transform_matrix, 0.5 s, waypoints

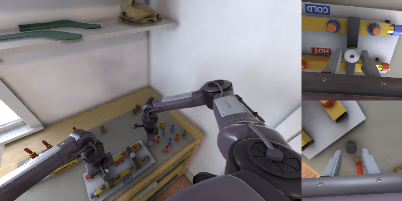R 461 -280 65, 0 0 -100, 86 -51 0, 40. L 439 8 77, 0 1 -100, 1 100 1, 40. Base. Camera 126 -50 764, 61 -43 -67, -57 -82 0
right matrix: 0.511 0.860 0.001 0.461 0.860 -0.511 -0.002 -0.280 -0.001 0.002 -1.000 0.065; gripper: 0.040
left matrix: -1.000 0.010 0.000 0.439 0.010 1.000 0.005 0.008 0.000 0.005 -1.000 0.077; gripper: 0.040
base: 0.000 0.000 0.000

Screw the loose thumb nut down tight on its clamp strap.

right matrix: 0.510 0.860 0.001 0.461 0.860 -0.510 -0.002 -0.280 -0.001 0.002 -1.000 0.064
left matrix: -0.976 0.218 0.001 0.439 0.218 0.976 0.006 0.007 0.000 0.006 -1.000 0.077; gripper: 0.000
